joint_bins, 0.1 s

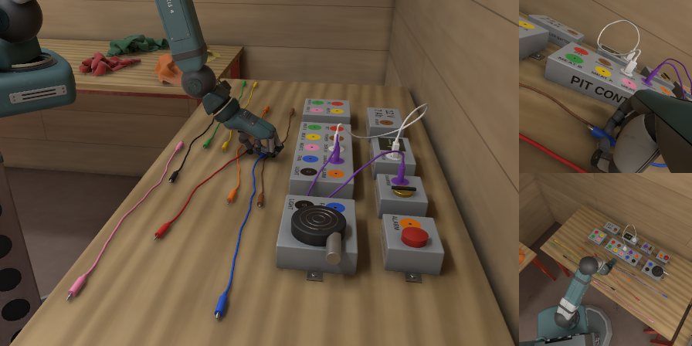R joints 43 47 119 -29 22, 472 -343 -4, 26 7 -96, 49 -87 7, 0, tips 18 36 105, 18 58 107, 6 43 66. Torso joints 681. Base. Camera -131 -1153 481, 52 72 -46, 81 -59 0

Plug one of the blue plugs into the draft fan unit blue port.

129 131 131 115 148 0 128 127 128 128 130 129 128 128 128 128 128 128 128
